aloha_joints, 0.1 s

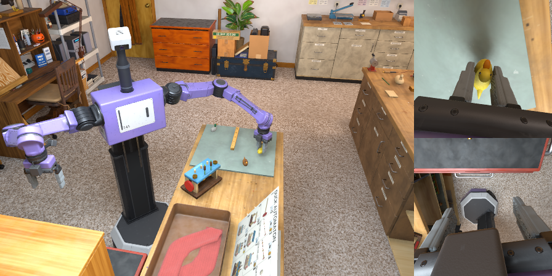R joints 145 84 58 99 -22 -147 109, 418 -481 333, 0 0 -100, -57 -82 0, 94. L joints 62 84 104 76 -63 -89 -60, 443 614 61, 1 1 -100, 98 22 1, 28. Torso joints 799. Base. Camera 1488 -460 1130, -69 46 -56, 56 83 -1
[1.078, 1.467, 1.813, 1.318, -1.106, -1.557, -1.051, 0.30, 2.536, 1.474, 1.020, 1.727, -0.375, -2.571, 1.904, 1.00, 0.799, 0.000, 0.000, 0.000]

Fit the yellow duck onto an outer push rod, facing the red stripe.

[1.103, 1.626, 1.801, 1.645, -1.092, -1.591, -0.698, 0.00, 2.535, 1.473, 1.020, 1.726, -0.377, -2.569, 1.902, 1.00, 0.799, 0.000, 0.000, 0.000]
